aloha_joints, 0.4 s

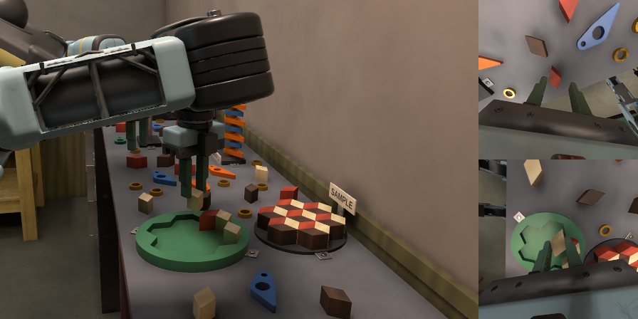R joints 136 15 -102 107 -78 78 -31, 428 -7 83, 0 0 -100, 87 49 0, 26. L joints 127 84 -94 132 92 -91 8, 365 374 68, -1 0 -100, -63 -78 0, 43. Torso joints 355. Base. Camera 245 -817 401, 30 91 -30, 95 -30 5
[2.216, 1.467, -1.649, 2.298, 1.603, -1.590, 0.147, 0.39, 2.373, 0.261, -1.780, 1.859, -1.360, 1.367, -0.538, 0.24, 0.355, 0.000, 0.000, 0.000]

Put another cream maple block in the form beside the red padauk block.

[2.196, 1.499, -1.655, 2.290, 1.583, -1.574, 0.063, 0.39, 2.374, 0.262, -1.779, 1.859, -1.360, 1.367, -0.539, 0.20, 0.355, 0.000, 0.000, 0.000]
